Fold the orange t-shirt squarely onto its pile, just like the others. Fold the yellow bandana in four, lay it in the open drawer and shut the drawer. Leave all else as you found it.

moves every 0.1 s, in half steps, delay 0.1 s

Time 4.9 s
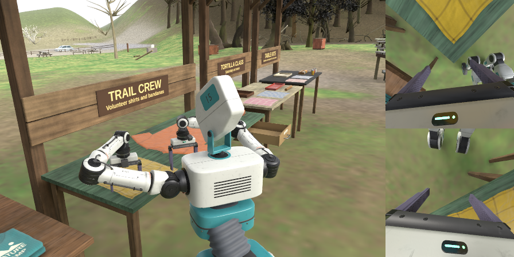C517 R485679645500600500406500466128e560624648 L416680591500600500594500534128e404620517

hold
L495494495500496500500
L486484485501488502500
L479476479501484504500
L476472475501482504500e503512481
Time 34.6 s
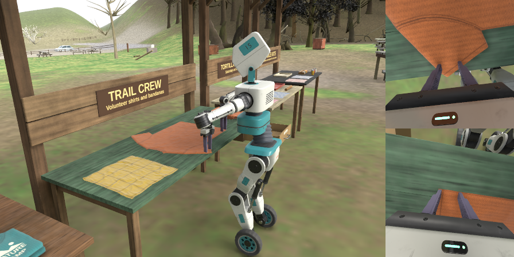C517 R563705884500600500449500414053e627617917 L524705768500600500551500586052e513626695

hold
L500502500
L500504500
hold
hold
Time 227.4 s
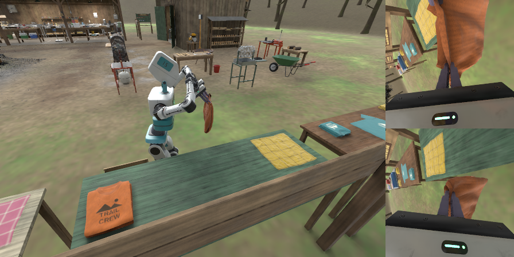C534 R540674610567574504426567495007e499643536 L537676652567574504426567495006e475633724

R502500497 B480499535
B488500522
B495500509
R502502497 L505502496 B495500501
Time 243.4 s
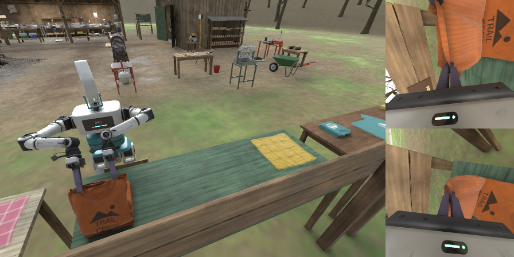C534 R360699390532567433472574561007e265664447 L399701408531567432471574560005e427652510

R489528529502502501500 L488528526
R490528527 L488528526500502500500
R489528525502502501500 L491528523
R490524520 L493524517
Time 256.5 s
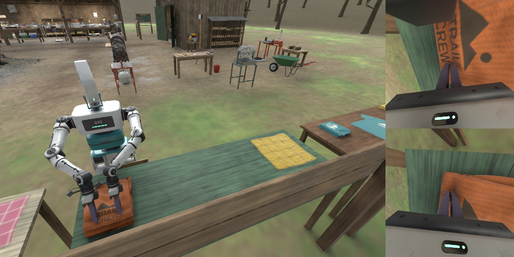C534 R364758385516590459467543584006e288691450 L395758398516590459467544584006e411683494

R487502528e477492491 L488500526504502501500
R489500532504500501500 L488500531503500502500
R487500535504500501500 L487500535503500502500
R486500537503500502500 L486502539504500501500
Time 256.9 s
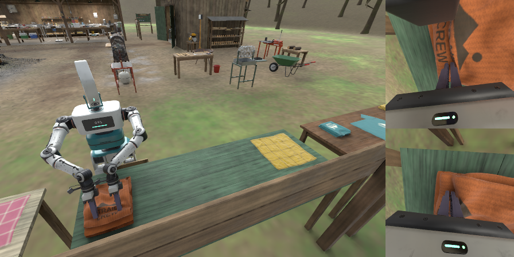C534 R362758391515591462467541585006e283690448 L393758404515591462467541585006e416682497

R484500538505500504500 L483502540504500501500
R484500538 L486500537504500501500
R487500535504500501500 L488500533503500502500
R489502525 L489500525503500502500
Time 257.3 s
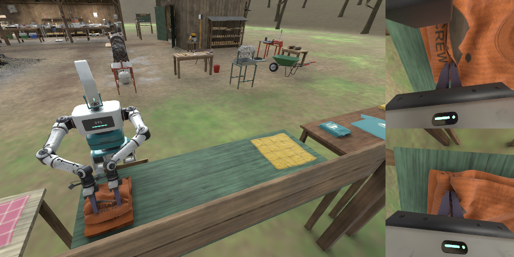C534 R358758400514592464466539586006e277691447 L390758412515592464466539586006e420681499

R495500514 L494502515
R497500508
hold
hold
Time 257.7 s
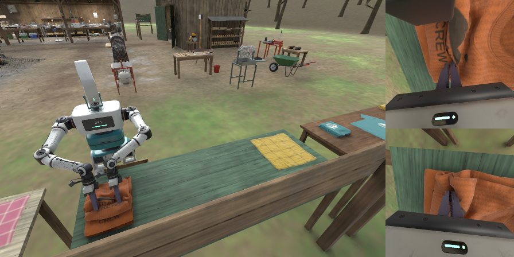C534 R357758403514593465466538586006e276691447 L389758415514593465466538586006e421681500

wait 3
R500502500
hold
hold
R502500501
hold
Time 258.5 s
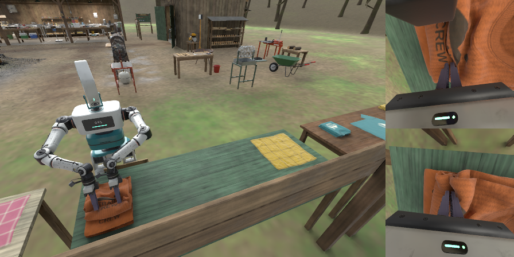C534 R357758403514593465466538586006e276691447 L389758415514593465466538586006e421681500

R500500500
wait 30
R501500498 L501500498
R502500494 L502500494
R505500486 L504500488e492496494
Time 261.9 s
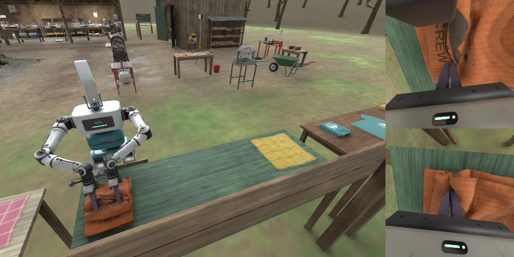C534 R358758402514593465466538586006e277691447 L389758414514593465466538586006e420681499

R507500480 L509498482498500499500e489494492
R509498477498500499500 L509498477
R511498475 L509500474497500500500
R510502473497500500500 L510502473
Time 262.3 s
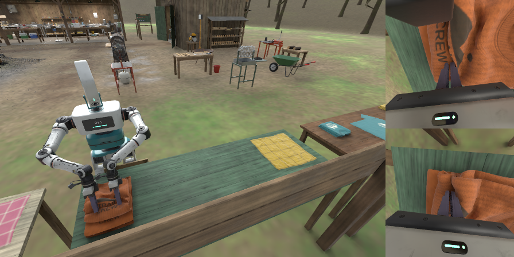C534 R359758398514592465466538586006e280691448 L390758410514592464466538586006e418681498

R511500471 L513500472498500499500
R512498474497500498500 L512500474497500498500
R510498473 L510498473
R510500473 L510498473
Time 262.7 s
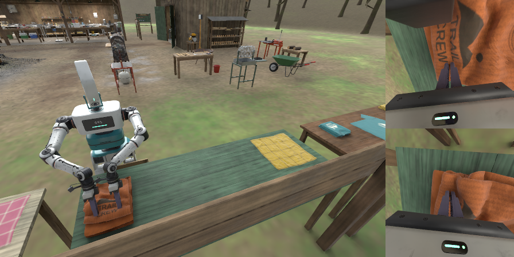C534 R362758392515592463466540585006e285691449 L393758404515592463467540585006e414682496

R510500473498500499500 L510500473497500500500
R512500474 L510500473
R510500473496500499500 L509500474498500499500
R509500474 L511500475
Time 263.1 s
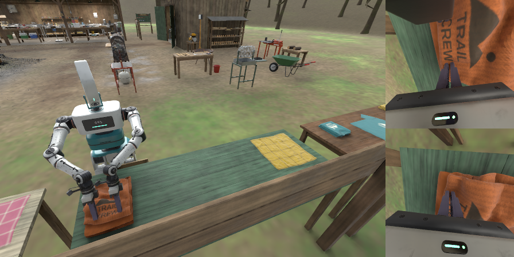C534 R364758386515591463466540585006e291691451 L395758398515591462466541585006e409684494

R508500479 L508500479497500498500
R506498485 L506500485
R503498492 L504500491
R502500497
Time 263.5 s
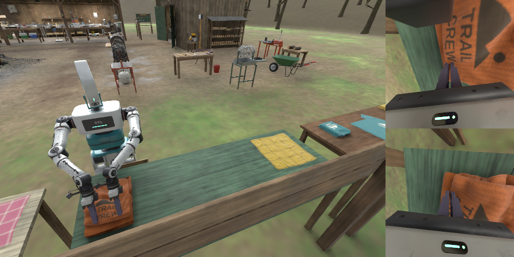C534 R365758382515591461467542585006e295690452 L397758394516591461467542584006e405685492

hold
hold
hold
hold
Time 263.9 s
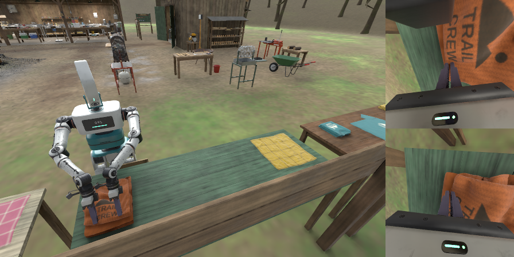C534 R366758382515591461467542584006e295690453 L397758394516591461467542584006e405685492

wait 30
R498492499 L502492501
R497482500 L502484504502500501500
R493472502 L505474506
R488470506503500500500 L507472510502500501500
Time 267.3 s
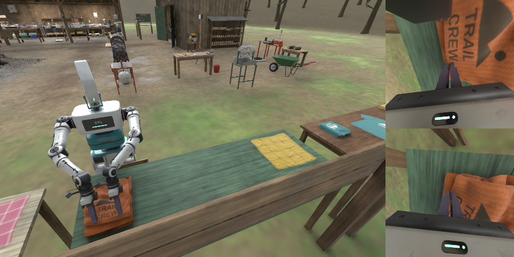C534 R365755382515591461467542584006e293689451 L397755395515591461467542585006e407683493

R479482515504500501500 L508484516503500502500
R474496528504500501500e455494484 L507498518
R474506533505500504500 L507506515502500501500
R479506529 L506510512
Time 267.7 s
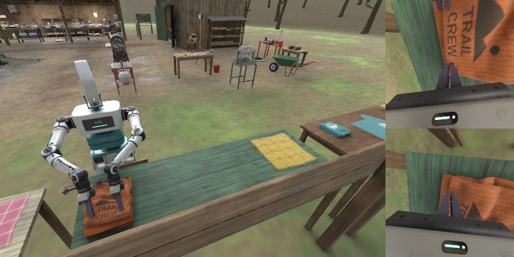C534 R360752387514592464466539586006e285687449 L399753398514592463466540585006e412682495

R487510518504500501500 L504512508502500501500
R492512507 L503512502
R498516503 L500514500
R499518502 L500516500
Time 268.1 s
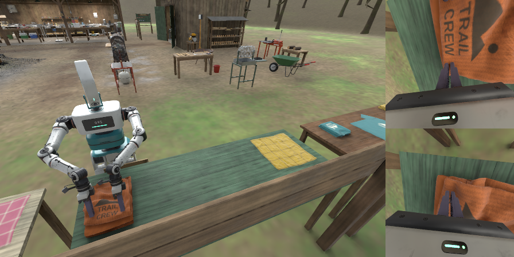C534 R358755389514593465466537586006e282689448 L400756399514592463466539586006e412683495

R497522500 L500518500
R498524499 L500518500e495502496
R498518499 L502514501
R502510501 L503508500
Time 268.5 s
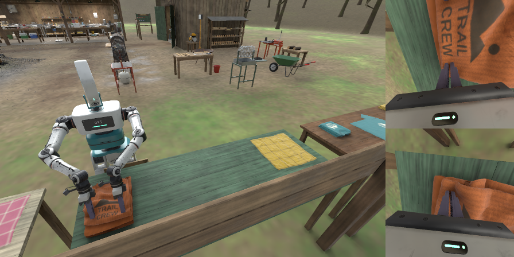C534 R357759389514593465466537586006e282691449 L400759399514592463466539586006e412684495

R502506501 L500506500
hold
hold
hold
R500500500
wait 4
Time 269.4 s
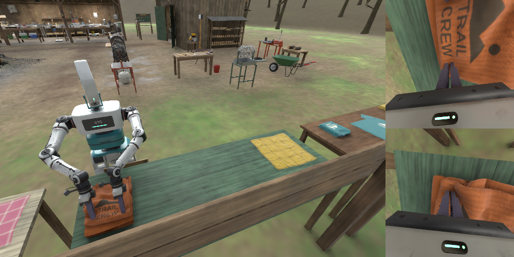C534 R358760390514593465466537586006e282691449 L400760399514592463466539586006e412685495

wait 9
L500502500
R501502498 L500502500501500498500
R501504498 L501504498
R501506498497500500500 L501506498
R501504496
R502502494 L500502497
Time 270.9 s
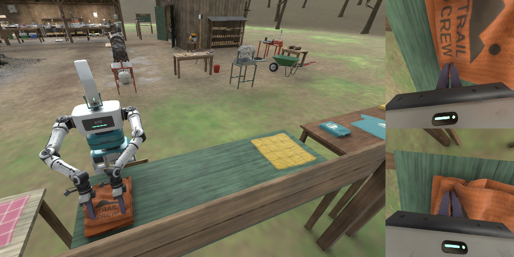C534 R358761389514592464466538586006e283692449 L400761399514592464466539586006e411685495

R504500495 L500502497501500498500
R502500494 L500502497
R503500492
R504500491 L502500497
